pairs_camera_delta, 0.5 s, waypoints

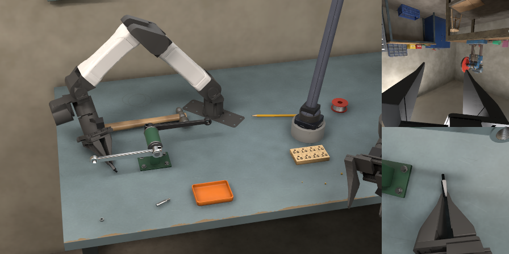R -233 96 1795, 33 94 10, -83 33 -45, 8. L 413 192 1486, -52 72 -47, 79 19 -59, 75. Camera 1128, 0 -82 -58

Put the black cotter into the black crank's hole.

R: position x=+1 y=-46 z=-13 rotation rx=-0.8 ry=-6.0 rz=+2.0 grip=-8 | L: position x=+0 y=+0 z=+0
